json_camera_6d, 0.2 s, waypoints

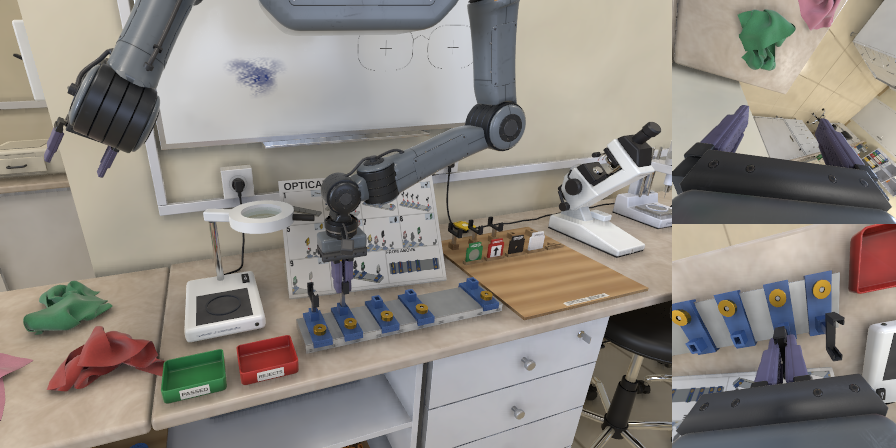R 14 131 875, 2 92 38, -96 13 -26, 11. L -579 -136 900, -55 80 25, -66 -23 -72, 94. Base. Camera 562, -2 -92 -39
{"right": {"position": [0.014, 0.131, 0.875], "rotation": [0.292, 0.359, -0.886, -0.956, 0.129, -0.262], "gripper": 0.011}, "left": {"position": [-0.579, -0.136, 0.900], "rotation": [0.519, 0.556, -0.650, -0.656, -0.229, -0.719], "gripper": 0.094}, "base": [0.000, 0.000, 0.000]}

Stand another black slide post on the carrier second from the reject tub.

{"right": {"position": [0.014, 0.140, 0.879], "rotation": [0.292, 0.359, -0.886, -0.956, 0.129, -0.263], "gripper": 0.000}, "left": {"position": [-0.579, -0.136, 0.900], "rotation": [0.519, 0.555, -0.650, -0.656, -0.229, -0.719], "gripper": 0.094}, "base": [0.000, 0.000, 0.000]}
